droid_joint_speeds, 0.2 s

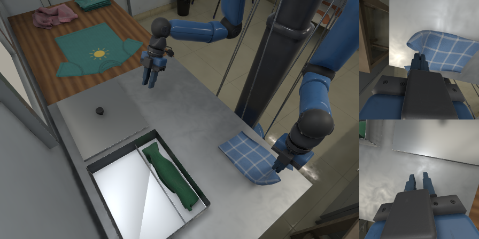R joints 23 -17 124 15 -84 -31, 409 -292 100, 47 8 -88, 17 -99 0, 22. L joints 15 -15 124 -1 -103 -22, 350 288 81, 10 4 -99, -12 -99 -5, 5. Torso joints 730. Base. Camera 787 235 729, -43 -39 -81, -69 72 2

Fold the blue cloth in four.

[0.00, 0.00, 0.00, 0.00, 0.00, 0.00, 0.76, -1.10, -0.22, 0.35, -0.46, -0.01, 0.95, 1.00, 0.000, 0.000, 0.000, 0.00]
